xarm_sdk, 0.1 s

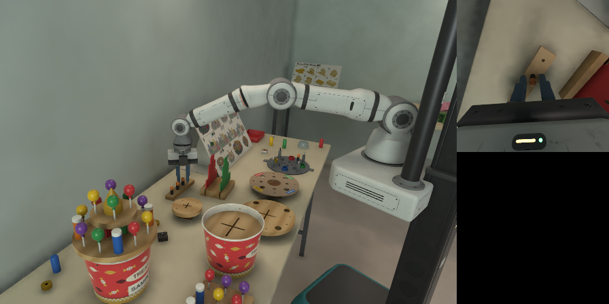R 602 512 43, 0 0 -100, -50 -86 0, 24. Base. Camera -346 1158 642, 67 -63 -39, -67 -74 4
arm.set_servo_cartesian([601.7, 511.6, 42.9, 179.9, -0.2, -30.2])
arm.set_gripper_position(183)
base.move(0.0, 0.0, 0.0)

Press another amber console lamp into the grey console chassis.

arm.set_servo_cartesian([601.2, 511.8, 42.8, 180.3, -0.2, -30.2])
arm.set_gripper_position(0)
